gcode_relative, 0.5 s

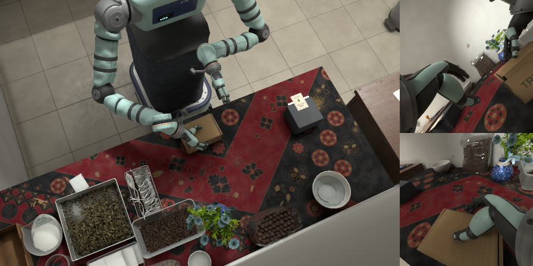R 567 -70 816, -15 76 -63, 98 3 -21, 55, tips 9 6 104, 18 74 105, 3 73 105. L 468 57 852, 70 0 -71, -71 -1 -70, 48, tips 13 -9 104, 18 -70 105, 4 -70 105. Base. Camera 1036 -356 2318, -30 17 -94, 41 91 4

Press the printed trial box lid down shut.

T1 G91 G1 X-1.9 Y0.3 Z-4.9 A0.2 B-6.4 C0.0 S55.4
T1 M100 (thumb) 3.2 -1.0 0.1
T2 G91 G1 X15.3 Y136.4 Z12.1 A-0.2 B3.7 C-0.9 S47.9
